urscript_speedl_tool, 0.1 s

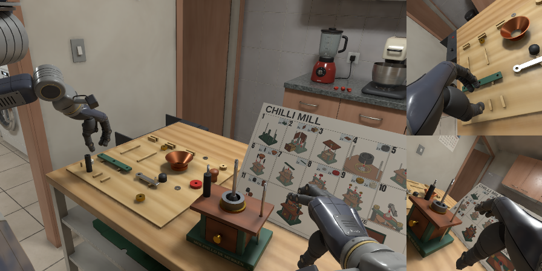R 184 358 416, -17 75 64, 1 -64 77, 96, tips 15 -12 123, 21 106 124, 4 106 125, -13 107 122, -28 104 102. L -300 387 793, 0 100 0, -42 0 -91, 28, tips 15 -25 124, 23 -68 125, 6 -68 126, -10 -41 66, -21 -39 60. Base. Camera 1392, 1 40 92, 100 -3 0

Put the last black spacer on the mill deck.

speedl(in_tool([0.000, 0.000, 0.000, 0.00, 0.00, 0.00]), a=5) # right
rq_move(0) # right
set_thumb([0.000, 0.000, 0.000]) # right
set_index([0.000, 0.000, 0.000]) # right
set_middle([0.000, 0.000, 0.000]) # right
set_ring([0.000, 0.000, 0.000]) # right
set_little([0.000, 0.000, 0.000]) # right
speedl(in_tool([-0.200, -0.038, 0.030, -0.03, -0.01, -0.15]), a=5) # left
rq_move(180) # left
set_thumb([0.000, 0.000, 0.000]) # left
set_index([0.000, 0.000, 0.000]) # left
set_middle([0.000, 0.000, 0.000]) # left
set_ring([0.000, 0.000, 0.000]) # left
set_little([0.000, 0.000, 0.000]) # left
set_base([0.000, 0.000, 0.00])
